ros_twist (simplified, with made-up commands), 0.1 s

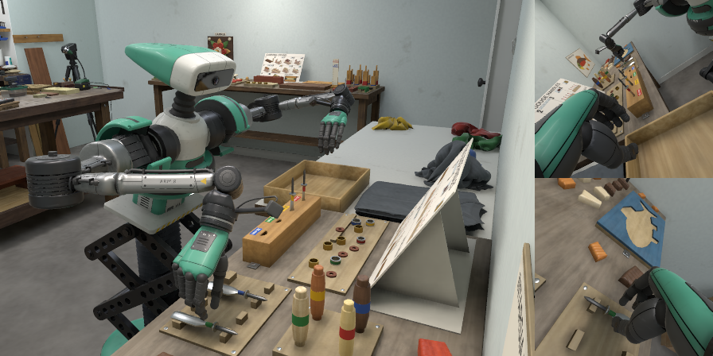R 499 -479 58, 0 0 -100, 0 -100 0, 10, tips 15 29 124, 15 64 125, 7 44 74, -10 41 66, -21 39 60. L 427 291 150, 3 -34 -94, -8 94 -34, 34, tips 15 -22 125, 21 -71 125, 4 -71 126, -12 -72 122, -27 -74 109. Base. Camera 901 -1038 524, -43 84 -32, 89 45 0

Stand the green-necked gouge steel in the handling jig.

right_twist: {linear: {x: -0.004, y: 0.002, z: -0.081}, angular: {x: 0.00, y: 0.00, z: 0.00}}
right_gripper: {position: 0.009}
right_thumb: {thumb_x: 0.000, thumb_y: 0.000, thumb_z: 0.000}
right_index: {index_x: 0.000, index_y: 0.000, index_z: 0.000}
right_middle: {middle_x: 0.000, middle_y: 0.000, middle_z: 0.000}
right_ring: {ring_x: 0.000, ring_y: 0.000, ring_z: 0.000}
right_little: {little_x: 0.000, little_y: 0.000, little_z: 0.000}
left_twist: {linear: {x: 0.000, y: 0.000, z: 0.000}, angular: {x: 0.00, y: 0.00, z: 0.00}}
left_gripper: {position: 0.034}
left_thumb: {thumb_x: 0.000, thumb_y: 0.000, thumb_z: 0.000}
left_index: {index_x: 0.000, index_y: 0.000, index_z: 0.000}
left_middle: {middle_x: 0.000, middle_y: 0.000, middle_z: 0.000}
left_ring: {ring_x: 0.000, ring_y: 0.000, ring_z: 0.000}
left_little: {little_x: 0.000, little_y: 0.000, little_z: 0.000}
cmd_vel: {linear: {x: 0.000, y: 0.000}, angular: {z: 0.00}}
